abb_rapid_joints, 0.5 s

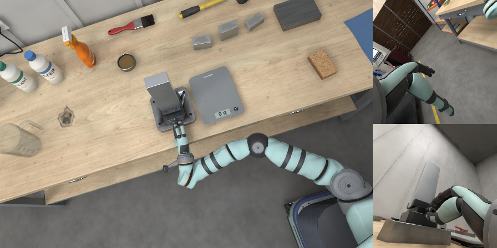R joints 105 70 -95 61 66 -154 -170, 654 -601 62, 9 -98 -20, -40 -22 89, 13, tips 13 26 104, 18 50 105, 3 53 105. L joints 162 51 -89 106 136 -105 121, 478 -9 138, 0 0 -100, -100 0 0, 81, tips 13 10 103, 18 -89 104, 3 -90 105. Torso joints 62. Camera 554 -249 1105, 5 -31 -95, -95 27 -14
T_ROB_R: MoveAbsJ [104.9,70.2,-95.2,60.6,65.7,-154.4,-170.3], vmax, fine, tool0;
T_ROB_R: g_MoveTo 13.1;
T_ROB_R: Set_thumb [13.1,25.8,104.3];
T_ROB_R: Set_index [18.2,49.9,104.8];
T_ROB_R: Set_middle [3.4,53.1,105.1];
T_ROB_L: MoveAbsJ [162.3,50.6,-88.6,105.6,135.7,-104.8,120.7], vmax, fine, tool0;
T_ROB_L: g_MoveTo 80.6;
T_ROB_L: Set_thumb [12.7,10.3,103.3];
T_ROB_L: Set_index [17.8,-89.0,104.3];
T_ROB_L: Set_middle [3.4,-89.5,105.2];
Set_torso [62.2];

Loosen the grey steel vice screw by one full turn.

T_ROB_R: MoveAbsJ [105.2,73.3,-93.1,68.2,67.9,-156.4,-169.7], vmax, fine, tool0;
T_ROB_R: g_MoveTo 19.9;
T_ROB_R: Set_thumb [13.3,22.7,104.6];
T_ROB_R: Set_index [18.5,53.8,105.3];
T_ROB_R: Set_middle [3.4,57.1,105.3];
T_ROB_L: MoveAbsJ [162.2,50.7,-88.6,105.6,135.7,-104.7,120.7], vmax, fine, tool0;
